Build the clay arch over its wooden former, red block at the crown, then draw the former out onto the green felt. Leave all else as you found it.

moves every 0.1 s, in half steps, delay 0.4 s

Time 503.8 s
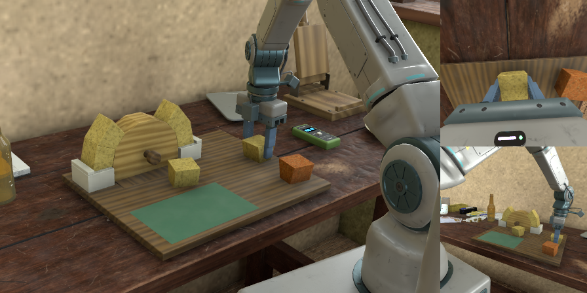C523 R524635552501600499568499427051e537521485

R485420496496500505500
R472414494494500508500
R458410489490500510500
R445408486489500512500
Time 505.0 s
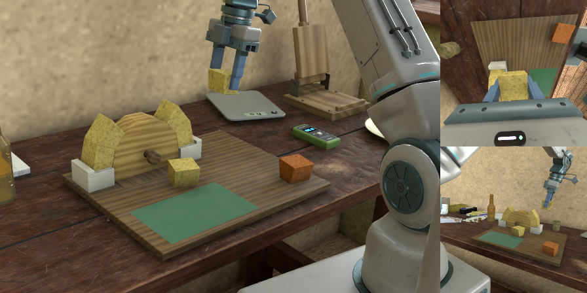C523 R500593547485598486567500426051e538511475

R425546483490500513500
R440560487490500513500
R459552491493502510500
R478534496495502506500
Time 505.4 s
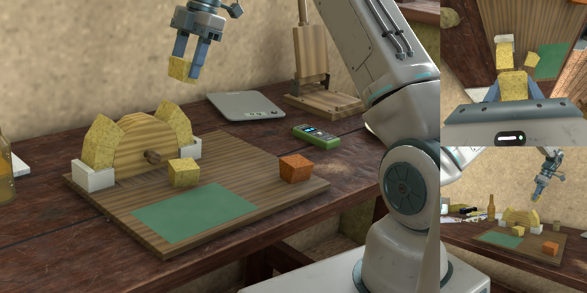C523 R481588542477595478566499425051e533515477

R490514497
hold
hold
hold
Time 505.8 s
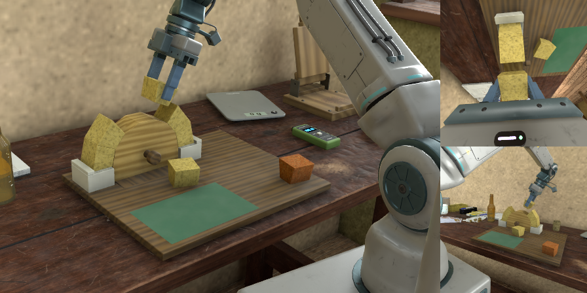C523 R467600539468590472566500425051e528523482

hold
R502504501
R502508501
R502518501
R503524500
R503524500
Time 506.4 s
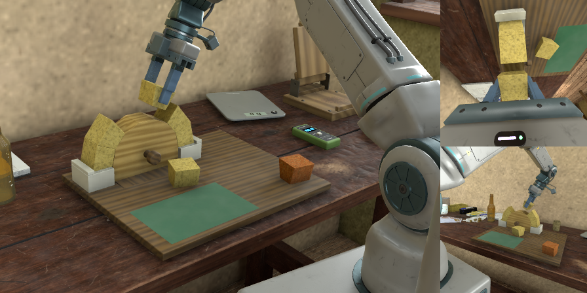C523 R466601539467590471566500425051e528524482

R502518501
R502510501
R502506501
hold
